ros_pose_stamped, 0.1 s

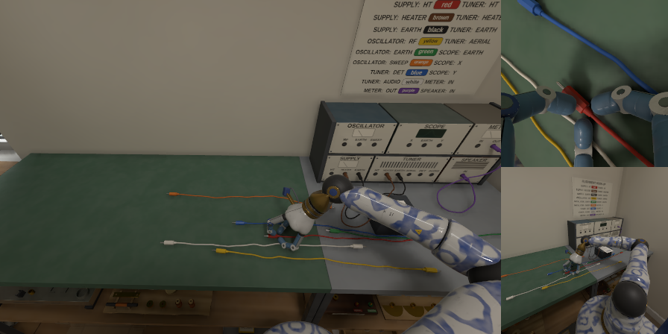R 441 79 6, 0 56 -83, 1 -83 -56, 18, tips 0 -17 133, 15 7 133, -15 7 132. Base. Head 1 39. Camera 25 152 621, 78 2 -63, 2 -100 0
pose: {position: {x: 0.4414, y: 0.0786, z: 0.0064}, orientation: {x: -0.957, y: -0.004, z: 0.000, w: 0.291}}
gripper: {position: 0.0176}
thumb: {thumb_x: 0.0000, thumb_y: -0.0173, thumb_z: 0.1329}
index: {index_x: 0.0147, index_y: 0.0074, index_z: 0.1327}
middle: {middle_x: -0.0150, middle_y: 0.0074, middle_z: 0.1319}
base: {forward: 0.0000, left: 0.0000, turn_left: 0.000}
head: {pan: 0.020, tilt: 0.680}

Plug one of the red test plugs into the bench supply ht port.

pose: {position: {x: 0.4414, y: 0.0802, z: 0.0022}, orientation: {x: -0.957, y: -0.004, z: 0.001, w: 0.291}}
gripper: {position: 0.0146}
thumb: {thumb_x: 0.0000, thumb_y: -0.0143, thumb_z: 0.1329}
index: {index_x: 0.0117, index_y: 0.0064, index_z: 0.1327}
middle: {middle_x: -0.0130, middle_y: 0.0074, middle_z: 0.1329}
base: {forward: 0.0001, left: 0.0000, turn_left: 0.000}
head: {pan: 0.020, tilt: 0.682}
